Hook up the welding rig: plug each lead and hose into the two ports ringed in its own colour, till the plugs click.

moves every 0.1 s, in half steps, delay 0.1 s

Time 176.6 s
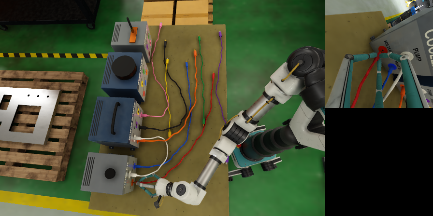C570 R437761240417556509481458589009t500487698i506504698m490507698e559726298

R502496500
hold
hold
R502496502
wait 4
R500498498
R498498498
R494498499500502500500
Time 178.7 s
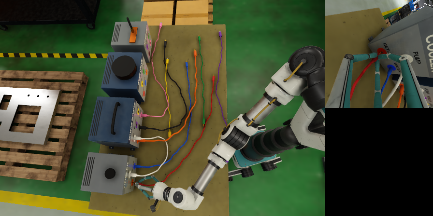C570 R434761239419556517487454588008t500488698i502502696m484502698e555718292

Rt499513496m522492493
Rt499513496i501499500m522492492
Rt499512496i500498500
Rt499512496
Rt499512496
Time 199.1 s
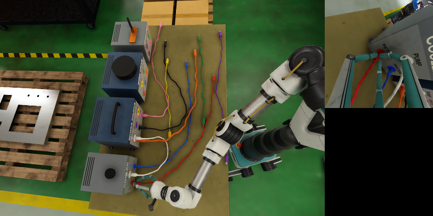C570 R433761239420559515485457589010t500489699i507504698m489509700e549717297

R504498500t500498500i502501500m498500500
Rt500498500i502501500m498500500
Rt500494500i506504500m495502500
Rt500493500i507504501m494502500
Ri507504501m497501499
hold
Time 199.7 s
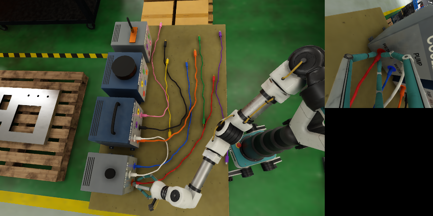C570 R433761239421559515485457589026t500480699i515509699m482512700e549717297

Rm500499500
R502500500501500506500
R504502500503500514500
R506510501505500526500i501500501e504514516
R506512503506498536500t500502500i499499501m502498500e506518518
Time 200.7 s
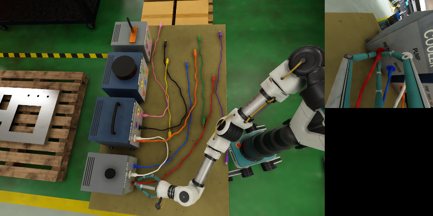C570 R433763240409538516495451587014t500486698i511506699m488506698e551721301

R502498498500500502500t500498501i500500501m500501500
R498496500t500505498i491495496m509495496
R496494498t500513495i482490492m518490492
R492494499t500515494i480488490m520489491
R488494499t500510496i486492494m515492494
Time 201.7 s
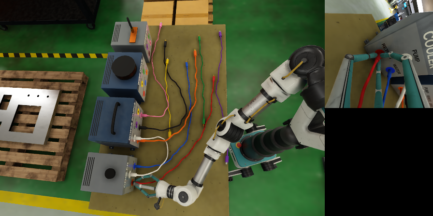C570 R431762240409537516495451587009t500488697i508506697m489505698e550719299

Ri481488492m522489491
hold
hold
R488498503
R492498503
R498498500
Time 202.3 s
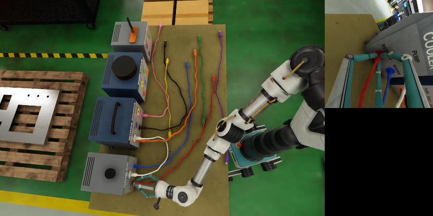C570 R431762240409537516495451587009t500489697i508506697m488505698e550719299

R502498500t500511496i486491494m517492494
R504496500t500504499i495497498m506497498
R508494499t500499500i500500499m499500500
R518488498t500499500i501500500m499500500
R528480497t500498500i501500500m498500500
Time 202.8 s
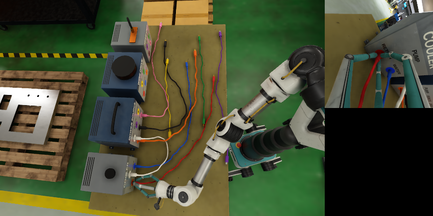C570 R432762239409537516495451587014t500486698i509507697m486506698e550720300

R542468494i501501500m499501500
R552456493
R560444494
R566438495t500498501i504501501m499501500
R568426501500498500500t500497501i505502501
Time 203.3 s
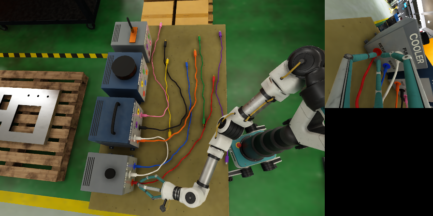C570 R442752238409538515495451587018t500485698i512508698m485507698e554725304

R569418511500494498500t500496501i505502502m498502501e512530541
R560412532500486496500
R548416556501478492500t500498501i502500501
R540430578501468490500
R535448593501462488500i501500500m500501500e504536640
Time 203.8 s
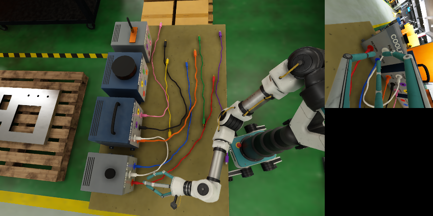C570 R452738245409542505483452586024t500481700i516509699m484509699e556733319

R534468603501458488500e508530660
R535480607501456486500e509518668
R535490609501454486500e511506674
R535492607503454486500e510490678
R535494607505454485500
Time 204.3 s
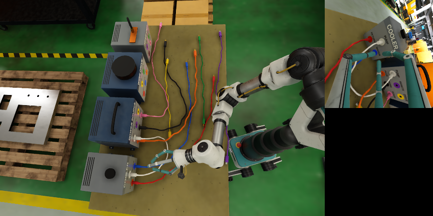C570 R460735267418551475450455574025t500481700i517510699m484510699e558737353

R533494605505454485500
R533494605507452485500
R532494603507452487500e510414684
R532494603509452487500e512392682
R532496603509454487500e516372675
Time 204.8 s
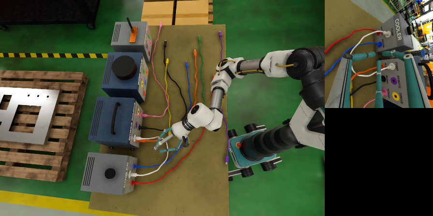C570 R466735286433559455427458553025t500481700i517510699m484510699e561724390

R532496603509454487500e518356663
R532496603511454487500e521344647
R532502603511452487500e523340626
R530510601511452487500e522344604
R530528601511454489500
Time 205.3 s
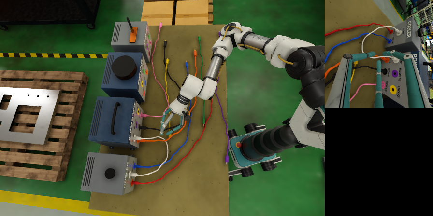C570 R475737308458569440410462520025t500481700i517510699m484510699e565695418

R530542601513454491500
R530556601513454491500
R530564600513454493500
R529566594513454493500
R529564586514456495500
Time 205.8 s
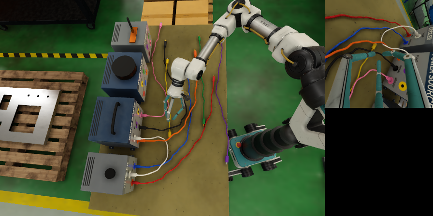C570 R481749327479575437406466491025t500481700i517510699m484510699e568678427

R525550568512464497500
R519536548508474497500
R513520527
hold
hold
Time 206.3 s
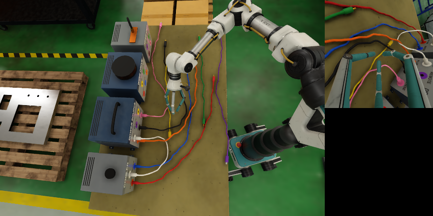C570 R485757337492578438409469473025t500481700i517510699m484510699e568677427

R504500500502498500500
hold
hold
hold
R497502490504500500500t500501500i499500500m501499500
R490510479506498499500t500507498i493496498m507496498
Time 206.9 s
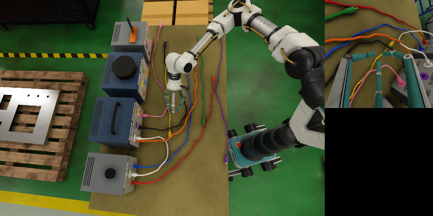C570 R485757337492579439409469472025t500481700i517510699m484510699e568678427

R478522462512498499500t500503500i499499500m502499500
R469530447516496498500t500504499i495497499m505497499
R466538441520496498500t500510497i488493496m512493496
R468538445518496500500t500499501i501500501m499501501
R478540460514498501500
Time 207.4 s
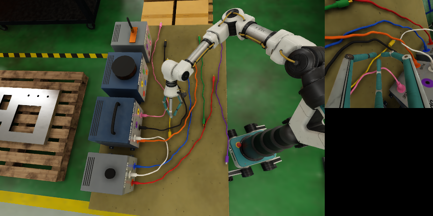C570 R479764329495585447410474466002t500491697i506503697m494503697e559691417

R488538477t500497502i503502503m497502503
R495532490t500505500i497499501m503498501
R500526496502500500500
R502516498t500505500i495497500m505497500
Rt500505500i495497500m505497500
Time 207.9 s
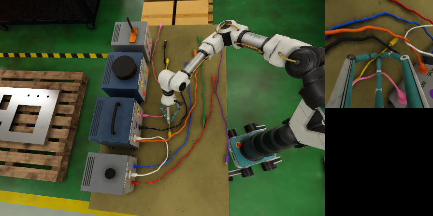C570 R477770326495587450410475465006t500491699i509505700m492505700e557696413

R504502498t500505500i495497500m505497500
Rt500505500i495497500m505496500
R504502498t500507499i494497499m506496499
R504504498t500507499i493496499m502498499
R504504500t500505498i495497498m505496498
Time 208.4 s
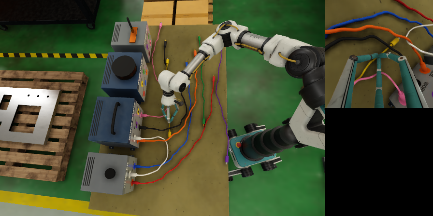C570 R477771326495587451410475465001t500494701i505503701m494505701e557696413

R503504506t500512495i486491493m515490493
R504504518t500519492i477485488m524484488
R505502532t500524490i471482484m530481484
R507502546
R507500554
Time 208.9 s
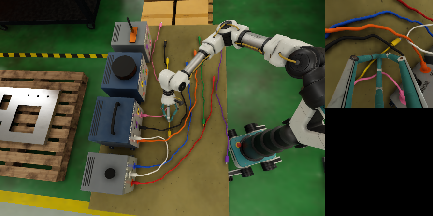C570 R477771329495587450410475465000t500495700i504503701m495505701e558695415

R510500555
R512498557
R518498555
R523498552
R533498547t500523489
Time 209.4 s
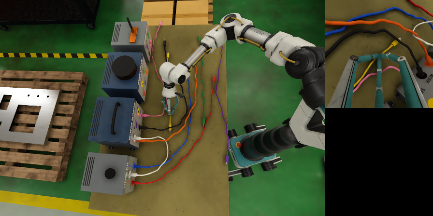C570 R480771341495587450410475465000t500495700i503503701m495505701e563689420

R539496546
R541496546
R539496548
R533498549t500520492i476485487m526483487
R527498552t500514495i484489492m518488492
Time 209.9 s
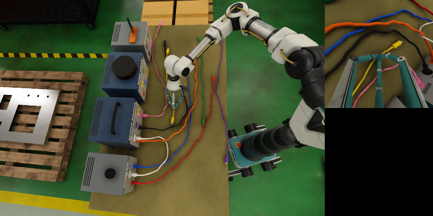C570 R486771350495587450410475465000t500495700i503503700m495505701e569679427

R521498552t500512495i487491493m516489493
R517496549m515489493
R512498537t500505497i494495495m509493495
R508496523t500492499i507502498m496501498
R505496512t500484500i516508500m487506499
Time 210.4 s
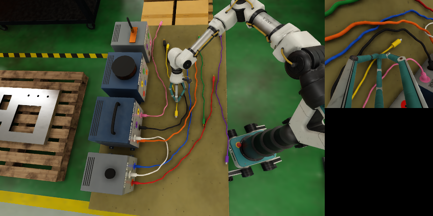C570 R490771360495587450410475465000t500494700i503503699m494504700e572672430

Rt500483501i516509501m486507500
R502490500t500489500
R502482498t500496500i501501500m498501500
R501468494498500500500t500494500i502501500m497501500
R503454490494502501500t500498500
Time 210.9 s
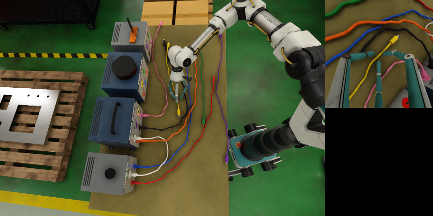C570 R490769361495587450410475465031t500478699i518511700m481511700e572671430

R508452483484504504500t500499500i502501500m498501500
R516456474474506505500
R521464470464510506500
R525468465460512506500
R521476470462510506500
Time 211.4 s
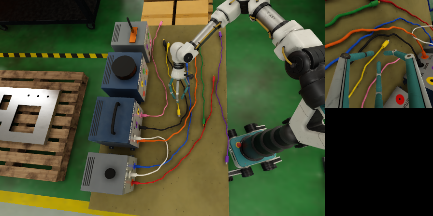C570 R492760355490576436409467475034t500476699i520512700m479512700e575661432

R516480476470508505500
hold
hold
hold
hold
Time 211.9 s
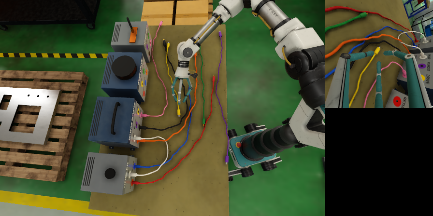C570 R494757352486567427409463482034t500476699i520512700m479512700e576658433

hold
R499504490494494501500
R494514479490486499500
R488526465482476500500
R483536455476470500500
R483540453476470502500
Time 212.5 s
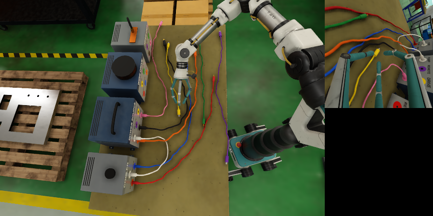C570 R493760348493562422411462477034t500476699i520512700m479512700e573671430

R488542459478474502500
R493540471
R498538482494492501500t500502500i497498500m503499500
R503532490t500508500i495497500m505498500
R504526496t500509500m505497500
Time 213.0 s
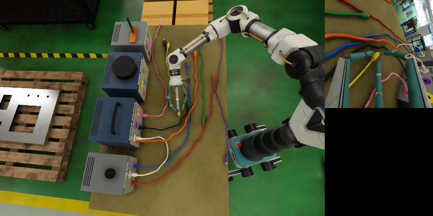C570 R491769341504553415415458470029t500479699i518510700m482511700e568689423

R504516498t500504500i495497500m504497500
R502510498t500503500i496498500m504497500
Rt500504499i494496498m505496498
R502504498t500508498i490494496m510493496
Rt500511496i486492494m515489494
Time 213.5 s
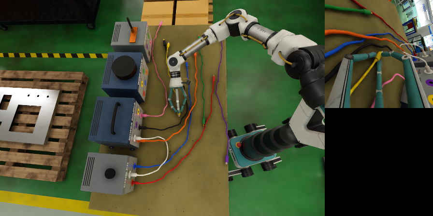C570 R491771341504553415415458470015t500486699i511506699m487509699e568690422

Rt500512496i486492494m516488493
R502498500t500512495i486492494m516487492
R502494500t500512496e496494500
R502480500
R502464500
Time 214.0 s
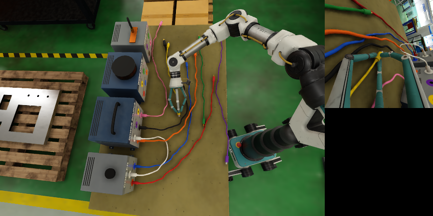C570 R491771341504553415414458470012t500487698i509505698m489509699e568689422

R502440500t500508498i492497498m509490496
R504426498
R504424498
R504434498
R502456498
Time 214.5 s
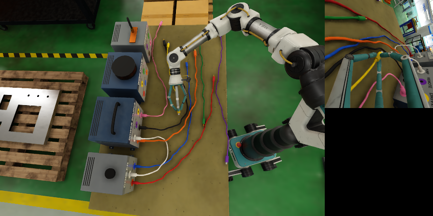C570 R491758341504553415414458470013t500486699i509505698m488508699e569681426

hold
hold
Ri493498497
hold
hold
